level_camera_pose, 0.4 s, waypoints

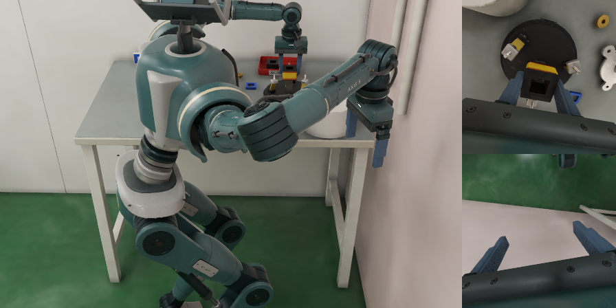R 275 662 970, 0 100 0, -29 0 96, 110. L 192 857 1743, 0 100 0, -100 0 6, 49. Base. Camera 977, -1 57 82, 100 2 0
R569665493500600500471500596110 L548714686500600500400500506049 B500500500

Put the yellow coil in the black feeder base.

L548717686499600500400499506040
